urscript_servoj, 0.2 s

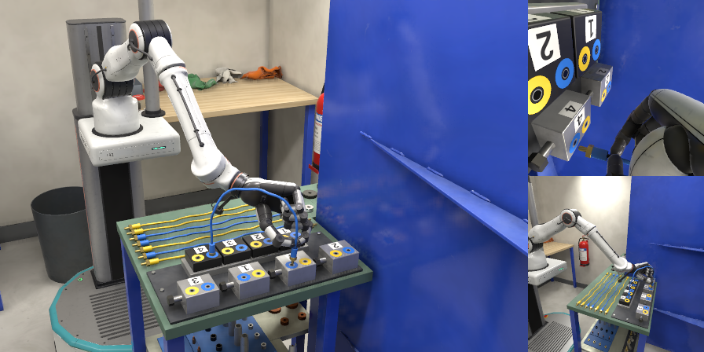R joints -11 55 82 -44 -40 -25, 891 252 119, 89 0 -46, 0 100 1, 0, tips 24 54 155, 27 73 157, 10 64 89, -14 61 79, -31 60 72. Torso joints 590. Base. Camera 1834 -303 787, -82 40 -41, 43 90 2
servoj([-0.1886, 0.9552, 1.4262, -0.7593, -0.7047, -0.4379])
rq_move(255)
set_thumb([0.024, 0.054, 0.155])
set_index([0.027, 0.073, 0.157])
set_middle([0.010, 0.064, 0.089])
set_ring([-0.014, 0.061, 0.079])
set_little([-0.031, 0.060, 0.072])
set_torso([0.590])
set_base([0.000, 0.000, 0.0000])

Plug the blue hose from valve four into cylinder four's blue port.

servoj([-0.1887, 0.9550, 1.4261, -0.7603, -0.7043, -0.4375])
rq_move(254)
set_thumb([0.028, 0.080, 0.139])
set_index([0.032, 0.048, 0.139])
set_little([-0.030, 0.059, 0.072])
set_base([0.000, 0.000, 0.0003])
